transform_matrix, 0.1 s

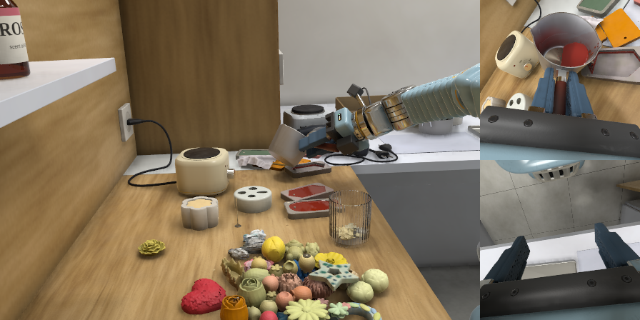R 313 12 223, 0 0 -100, 0 100 0, 94. L 320 550 83, 42 79 -45, 41 -60 -68, 20. Camera -688 675 384, 95 3 -30, 1 -100 -5
right matrix: -1.000 0.000 -0.002 0.313 0.000 1.000 -0.002 0.012 0.002 -0.002 -1.000 0.223; gripper: 0.094
left matrix: 0.811 0.412 0.415 0.320 -0.100 -0.602 0.792 0.550 0.576 -0.684 -0.447 0.083; gripper: 0.020

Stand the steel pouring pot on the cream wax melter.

right matrix: -1.000 0.000 -0.001 0.313 0.000 1.000 -0.001 0.011 0.001 -0.001 -1.000 0.223
left matrix: 0.749 0.473 0.464 0.319 -0.009 -0.692 0.722 0.552 0.662 -0.545 -0.514 0.092; gripper: 0.000
